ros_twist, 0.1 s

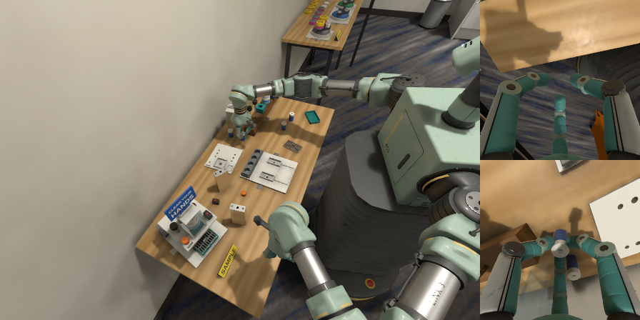R 632 -308 55, 0 0 -100, 95 32 0, 20, tips 0 -17 146, 16 9 146, -16 9 146. L 420 273 141, 0 0 -100, 0 -100 0, 34, tips 0 25 147, 22 -12 147, -22 -13 147. Base. Camera 466 485 884, 15 -59 -79, -99 -15 -7

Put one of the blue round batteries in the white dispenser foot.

right_twist: {linear: {x: -0.027, y: 0.143, z: 0.161}, angular: {x: 0.00, y: -0.01, z: 0.48}}
right_gripper: {position: 0.005}
right_thumb: {thumb_x: 0.000, thumb_y: 0.000, thumb_z: 0.000}
right_index: {index_x: 0.000, index_y: 0.000, index_z: 0.000}
right_middle: {middle_x: 0.000, middle_y: 0.000, middle_z: 0.000}
left_twist: {linear: {x: 0.000, y: 0.000, z: 0.000}, angular: {x: 0.00, y: 0.00, z: 0.00}}
left_gripper: {position: 0.034}
left_thumb: {thumb_x: 0.000, thumb_y: 0.000, thumb_z: 0.000}
left_index: {index_x: 0.000, index_y: 0.000, index_z: 0.000}
left_middle: {middle_x: 0.000, middle_y: 0.000, middle_z: 0.000}
cmd_vel: {linear: {x: 0.000, y: 0.000}, angular: {z: 0.00}}
